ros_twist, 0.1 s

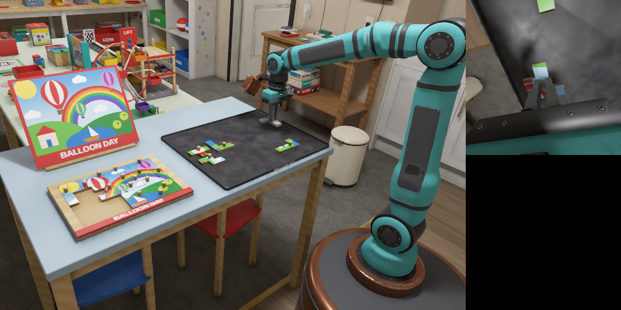R 558 272 833, 0 0 -100, -38 92 0, 11. Camera -649 838 1422, 82 -28 -50, -29 -96 6

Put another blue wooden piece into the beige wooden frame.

twist: {linear: {x: -0.112, y: 0.224, z: 0.068}, angular: {x: 0.00, y: 0.00, z: 0.00}}
gripper: {position: 0.000}
